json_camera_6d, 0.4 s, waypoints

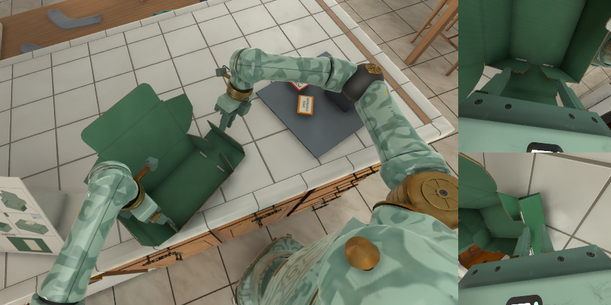R -11 -84 727, -28 61 74, 62 -48 63, 18. L -213 149 641, 6 42 91, 74 59 -32, 93. Base. Camera 1648, -5 -42 -91
{"right": {"position": [-0.011, -0.084, 0.727], "rotation": [-0.737, -0.630, 0.246, 0.617, -0.477, 0.626], "gripper": 0.018}, "left": {"position": [-0.213, 0.149, 0.641], "rotation": [0.665, -0.694, 0.276, 0.745, 0.588, -0.317], "gripper": 0.093}, "base": [0.000, 0.000, 0.000]}

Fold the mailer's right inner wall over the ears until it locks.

{"right": {"position": [-0.038, -0.067, 0.705], "rotation": [-0.727, -0.679, 0.104, 0.600, -0.553, 0.578], "gripper": 0.032}, "left": {"position": [-0.212, 0.152, 0.650], "rotation": [0.668, -0.690, 0.279, 0.742, 0.588, -0.322], "gripper": 0.076}, "base": [0.000, 0.000, 0.000]}
